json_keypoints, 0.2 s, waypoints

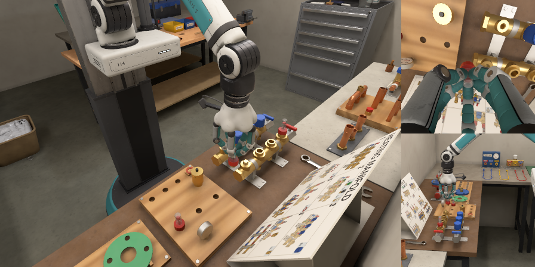R 664 30 154, 0 0 -100, 62 79 0, 13, tips 0 -15 147, 14 -5 147, 9 12 147, -9 12 147, -14 -4 147. Base. Camera 997 -326 585, -64 47 -61, 62 78 -5
{"arm": {"points": [664.1, 30.1, 273.8, 653.6, 16.8, 153.8, 674.3, 43.1, 153.7], "thumb": [0.0, -14.8, 146.8], "index": [13.8, -4.5, 147.3], "middle": [8.5, 11.8, 146.9], "ring": [-8.8, 11.8, 146.8], "little": [-14.2, -4.5, 147.0]}, "base": [0.0, 0.0, 0.000]}

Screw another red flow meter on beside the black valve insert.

{"arm": {"points": [661.9, 124.2, 285.6, 658.9, 114.8, 165.6, 666.3, 133.3, 165.7], "thumb": [0.0, -13.7, 146.9], "index": [12.4, -4.2, 146.7], "middle": [7.5, 10.2, 146.0], "ring": [-7.9, 10.1, 145.4], "little": [-11.2, -3.5, 145.5]}, "base": [0.1, -0.1, 0.001]}
